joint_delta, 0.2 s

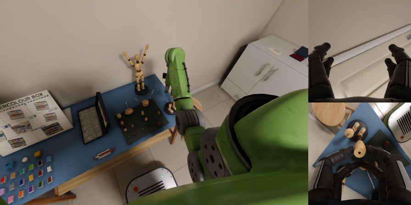R joints 14 -1 67 48 117 150 -38, 526 -318 973, 0 -2 -100, -78 62 -1, 21, tips 18 -18 146, 18 19 146, -18 7 143, -18 -6 142. L joints 31 105 61 13 26 -155 53, 338 523 1740, 28 85 -45, -38 -34 -86, 125, tips 18 70 147, 18 -70 146, -18 -70 147, -18 70 147. Torso joints 752. Base. Head -23 56. Camera 99 -27 1586, 52 -22 -83, -39 -92 0

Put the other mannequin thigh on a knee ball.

R499498478512523473523486t500512496i500484494m500496499r500505498 L500496506498500500500499i500500500m500500500 T501 B500500500
